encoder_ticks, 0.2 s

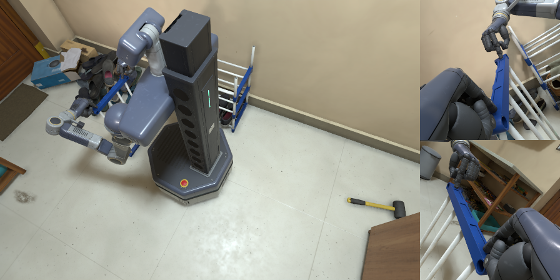R joints -11 24 37 105 55 -107 -56, 457 -127 568, 19 45 -87, 46 75 49, 0, tips 21 44 81, 16 57 127, 6 43 75, -10 40 66, -23 38 60. L joints 20 31 -5 90 74 -107 -59, 458 120 569, 3 -47 -88, -19 86 -47, 0, tips 21 -44 80, 16 -56 127, 6 -44 74, -10 -40 66, -23 -39 60. Torso joints 169. Base. Camera -480 473 1586, 27 -40 -88, -88 -47 -5
1921,2321,2468,3241,2675,832,1409,0,21,44,81,16,57,127,6,43,75,-10,40,66,-23,38,60,2274,2401,1992,3072,2887,832,1378,0,21,-44,80,16,-56,127,6,-44,74,-10,-40,66,-23,-39,60,169,0,0,2048

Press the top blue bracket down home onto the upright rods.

1915,2309,2460,3222,2645,841,1398,0,22,44,81,20,36,119,6,43,75,-10,40,66,-22,38,61,2267,2390,1979,3059,2859,837,1367,0,21,-44,80,19,-40,121,6,-43,75,-10,-40,66,-22,-38,60,166,0,0,2048
